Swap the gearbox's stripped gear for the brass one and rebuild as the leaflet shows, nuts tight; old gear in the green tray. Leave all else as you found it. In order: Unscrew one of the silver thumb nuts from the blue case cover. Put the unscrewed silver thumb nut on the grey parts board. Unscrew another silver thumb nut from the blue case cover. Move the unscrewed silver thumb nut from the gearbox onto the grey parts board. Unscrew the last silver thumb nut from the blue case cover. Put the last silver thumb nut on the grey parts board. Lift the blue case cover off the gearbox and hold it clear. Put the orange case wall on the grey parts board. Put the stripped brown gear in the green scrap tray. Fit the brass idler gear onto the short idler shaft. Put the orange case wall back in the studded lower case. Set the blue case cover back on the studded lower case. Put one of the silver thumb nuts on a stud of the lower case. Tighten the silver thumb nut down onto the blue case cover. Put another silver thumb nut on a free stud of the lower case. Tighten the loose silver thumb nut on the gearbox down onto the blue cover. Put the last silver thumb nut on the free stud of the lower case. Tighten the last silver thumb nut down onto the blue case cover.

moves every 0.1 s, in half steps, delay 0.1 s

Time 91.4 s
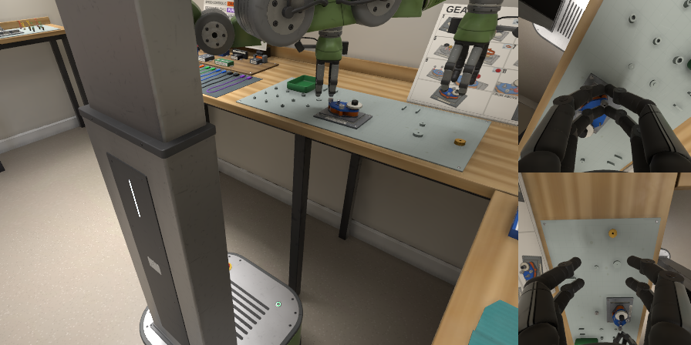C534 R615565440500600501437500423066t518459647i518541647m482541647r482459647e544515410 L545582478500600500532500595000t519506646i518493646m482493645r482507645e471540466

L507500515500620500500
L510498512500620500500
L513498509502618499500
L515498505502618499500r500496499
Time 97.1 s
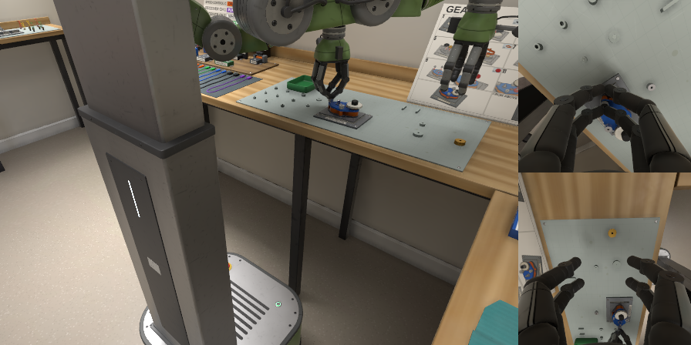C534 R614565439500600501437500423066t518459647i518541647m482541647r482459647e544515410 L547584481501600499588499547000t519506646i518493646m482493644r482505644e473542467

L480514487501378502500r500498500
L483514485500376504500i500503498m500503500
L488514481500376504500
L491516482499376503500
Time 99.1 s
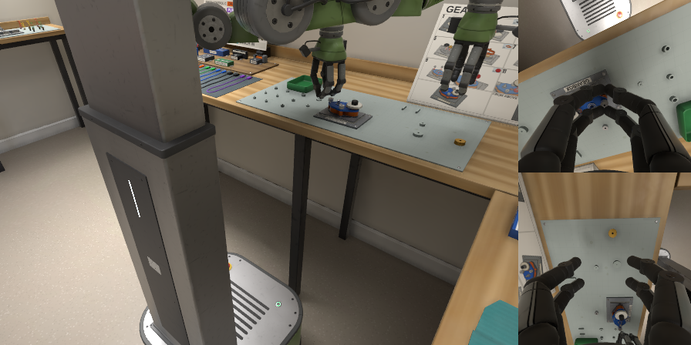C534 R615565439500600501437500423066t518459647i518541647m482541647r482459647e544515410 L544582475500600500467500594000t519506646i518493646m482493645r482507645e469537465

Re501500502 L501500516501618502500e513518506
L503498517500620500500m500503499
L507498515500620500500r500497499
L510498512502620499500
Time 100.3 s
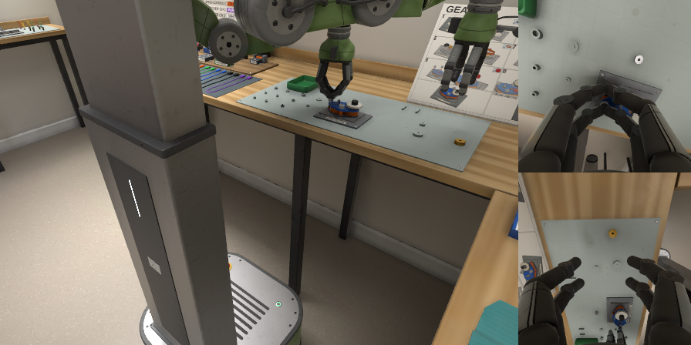C534 R615565439500600501437500423066t518459647i518541647m482541647r482459647e544515410 L551584481501600500593499462000t519506646i518493646m482493645r482506645e478545467

L478516502500382500500r500495499
L476516499499378503500r500497499
L477516493499376503500
L478516491502376503500
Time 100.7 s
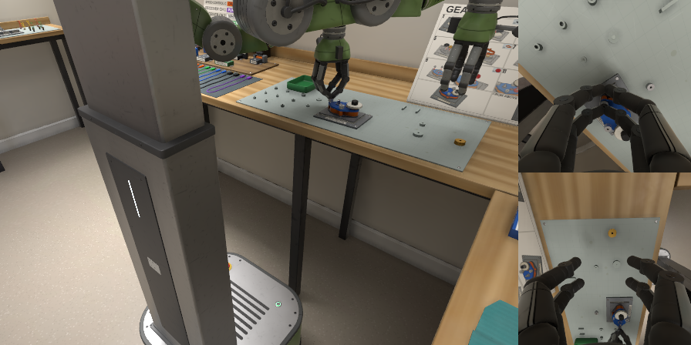C534 R614565439500600501437500423066t518459647i518541647m482541647r482459647e544515410 L547584481501600499588500547000t519506646i518493646m482493645r482506645e473543467

L480516487502378503500m500504500
L483516485501378502500
L488516481499376503500
L493516481499376503500m500503500
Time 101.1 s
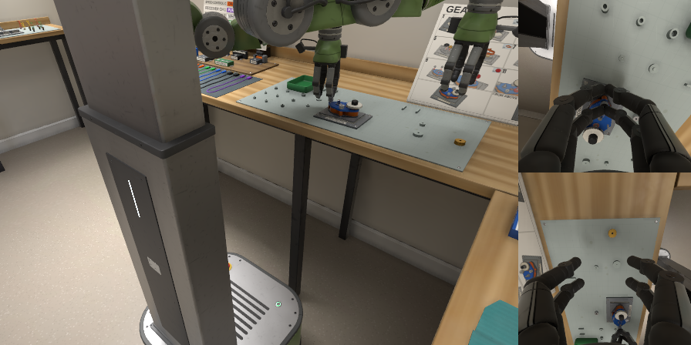C534 R614565439500600501437500423066t518459647i518541647m482541647r482459647e544515410 L545584477502600500519500598000t519506646i518493646m482494645r482506645e470540465

L496516482499376503500r500497500e499490494
L500516481498378504500e503492493
L504516483498378504500
L508516486498378504500
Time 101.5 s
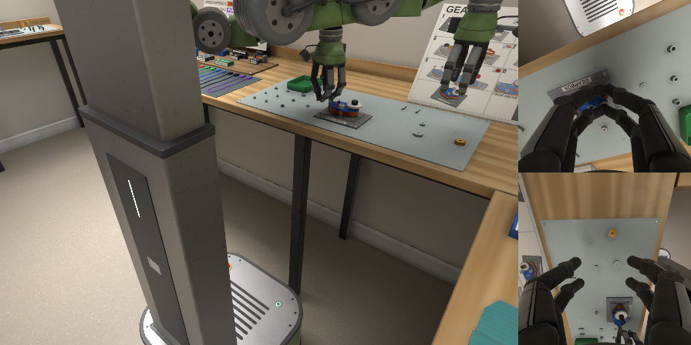C534 R614565439500600500437500423066t518459647i518541647m482541647r482459647e544515410 L546584474502600501436501576000t519506646i518493646m482494645r482506645e470536464

L511516491498378504500r500498500
L510512494497386502500
L505498497497426502500m500502500
L497484499
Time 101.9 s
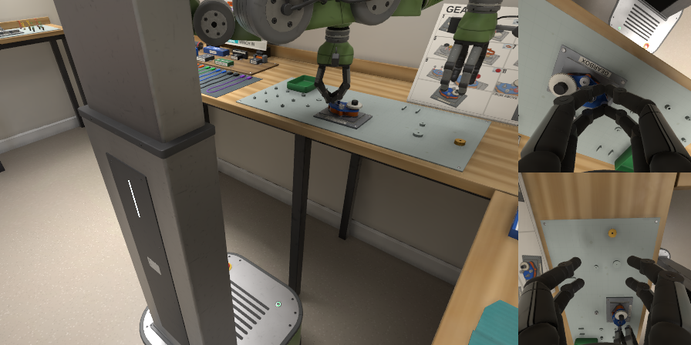C534 R614565439500600501437500423066t518459647i518541647m482541647r482459647e544515410 L549584472501600501401501512000t519506646i518493646m482494645r482506645e472532464

L495484503
L496490505r500497499
hold
hold
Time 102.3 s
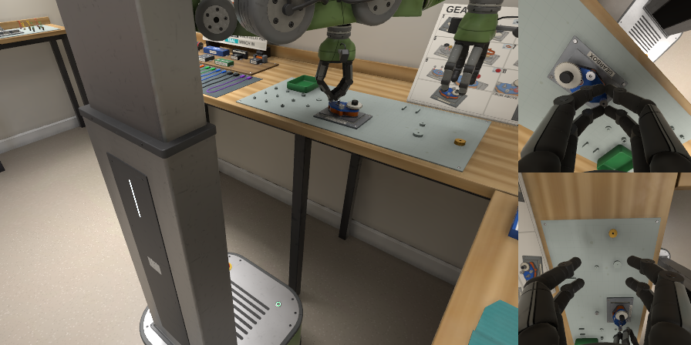C534 R615565440500600500437500423066t518459647i518541647m482541647r482459647e544515410 L549582473500600500400500499000t519506646i518493646m482493646r482507646e473530464

hold
hold
L489498502502548499500m500503499
L482498502502598499500r500497499
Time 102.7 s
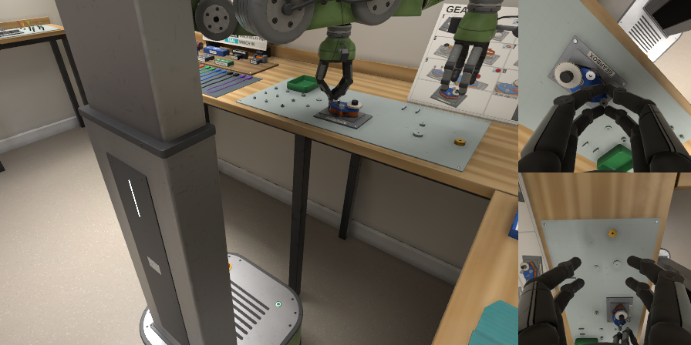C534 R615565439500600500437500423066t518459647i518541647m482541647r482459647e544515410 L549582473500600500400500503000t519506646i518493646m482493646r482507646e472531464

Re502500503 L479500504500618500500e489528502
L481500507500620500500
L486498511500620500500
L490498514501620502500
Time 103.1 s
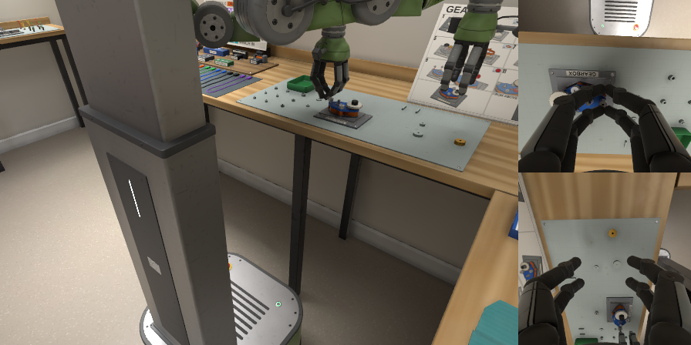C534 R614564439500600501437500423066t518459647i518541647m482541647r482459647e544515410 L545582474501600500438500578000t519506646i518493646m482493646r482507646e470536464

L493500516500620500500
L496500517500618500500r500496499
L501498516500618500500m500504499
Re503500501 L503498517500620500500e517520508
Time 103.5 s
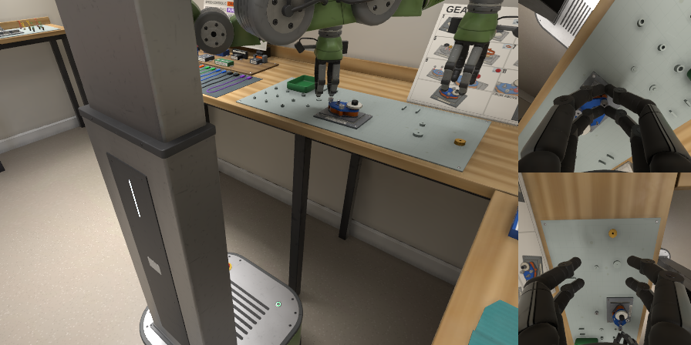C534 R615565440500600501437500423066t518459647i518541647m482541647r482459647e544515410 L544582477500600500510500599000t519506646i518493646m482493646r482507646e470539465

L507500515502620499500
L510500512502620499500
L513498509500620500500
L515498505500620500500e519500504
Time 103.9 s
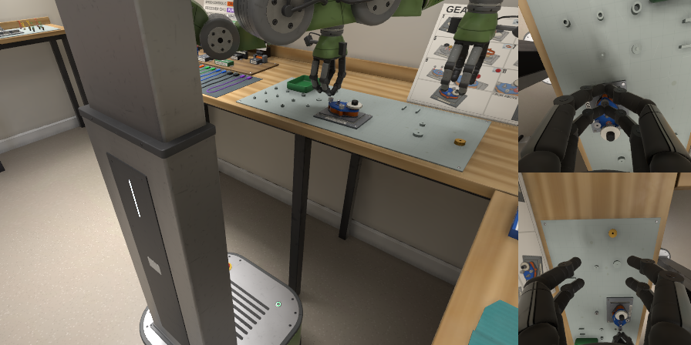C534 R615565440500600501437500423066t518459647i518541647m482541647r482459647e544515410 L546582480500600500584500555000t519506646i518493646m482494646r482507646e474542467

L514498500502620499500e517496501
L512502497502612499500
L508516497500570500500
L500528500500518500500
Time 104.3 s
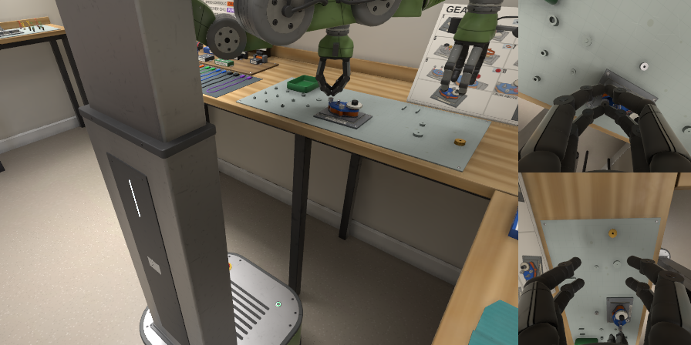C534 R615565439500600501437500423066t518459647i518541647m482541647r482459647e544515410 L550583481500600500594500465000t519506646i518493646m482494646r482507646e478543467

L489520502499454498500
L482518504500406500500m500504499
L478516502500382500500r500497499
L476516499501378502500i500503498
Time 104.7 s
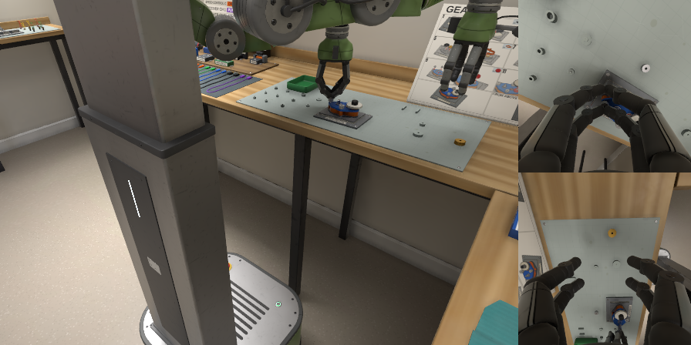C534 R614564439500600501437500423066t518459647i518541647m482541647r482459647e544515410 L549584481501600499600499504000t519506646i518493646m482493645r482506645e475542467

L477516493501376502500
L479516489501376502500r500496499
L480516487502378503500r500498500
L483516485500378504500r500496500e486496492
